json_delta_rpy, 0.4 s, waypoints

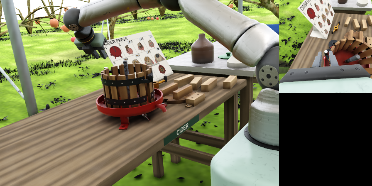R 757 -86 247, 27 -65 -71, -94 -35 -4, 24. Base. Camera -137 687 445, 64 -70 -30, -76 -64 -10

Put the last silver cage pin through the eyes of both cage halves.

{"arm": {"position": {"x": -0.1, "y": -0.2, "z": 89.1}}}
